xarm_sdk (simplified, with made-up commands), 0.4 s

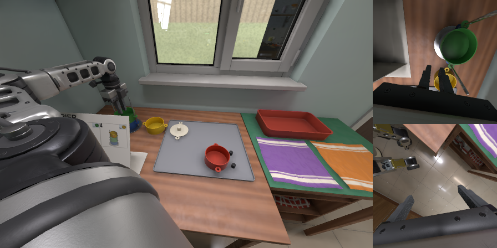R 330 -240 1075, 0 0 -100, 100 0 0, 110. L 243 661 973, 0 1 -100, 87 49 0, 20. Base. Head 45 40. Camera 100 60 1321, 54 54 -64, 71 -71 0
right.set_servo_cartesian([330.5, -239.8, 1075.0, 179.8, -0.2, 90.1])
right.set_gripper_position(850)
left.set_servo_cartesian([243.1, 661.4, 972.9, 179.7, -0.5, 119.1])
left.set_gripper_position(153)
base.move(0.0, 0.0, 0.0)
head.move(45.0, 40.1)

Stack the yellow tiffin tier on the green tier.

right.set_servo_cartesian([330.4, -239.8, 1074.6, 179.8, -0.2, 90.1])
left.set_servo_cartesian([298.1, 591.1, 966.1, 179.9, 0.0, 124.4])
base.move(-0.1, 0.0, 0.0)
